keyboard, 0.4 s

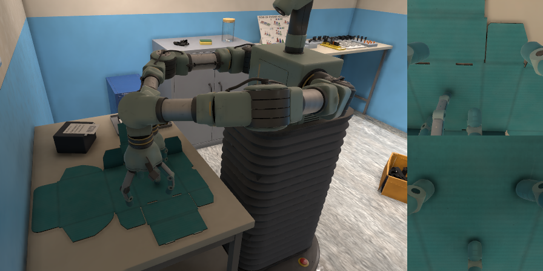R -157 585 770, 0 100 0, 100 0 -8, 93, tips 0 -55 147, 47 27 146, -47 27 146. L -140 509 593, 0 100 5, -56 5 -83, 103, tips 0 60 147, 51 -30 146, -51 -30 147. Base. Camera 602, 1 50 87, 100 -3 0

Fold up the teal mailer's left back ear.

R> d1 f4 thumb 0 0 -1 L> a4 f4 s33 i3 q31 l1
